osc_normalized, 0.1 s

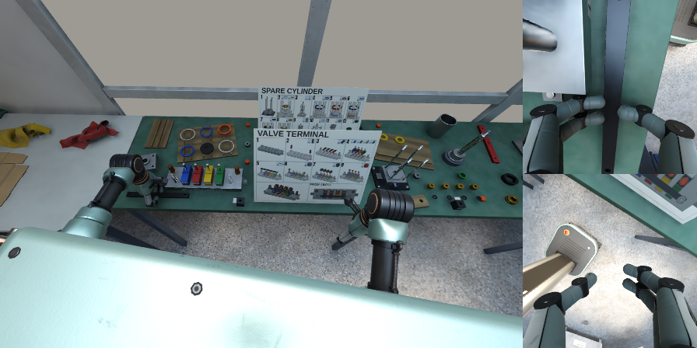R 334 -231 123, 0 0 -100, 64 -77 0, 36, tips 0 -27 145, 12 27 147, -12 26 147. L 405 487 -2, 1 0 -100, -99 -14 -1, 14, tips 0 18 128, 12 -13 130, -12 -13 130. Base. Camera 119 12 788, 50 8 -86, 17 -99 0

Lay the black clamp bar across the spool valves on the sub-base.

[-0.054, 0.001, 0.002, 0.000, 0.000, 0.000, 0.43, 0.000, 0.000, 0.000, 0.000, 0.000, 0.000, 0.000, 0.000, 0.000, 0.001, 0.002, 0.064, -0.001, 0.002, -0.069, 1.00, 0.000, -0.007, -0.005, 0.000, 0.000, 0.000, 0.000, 0.011, -0.006, 0.000, 0.000, 0.000]
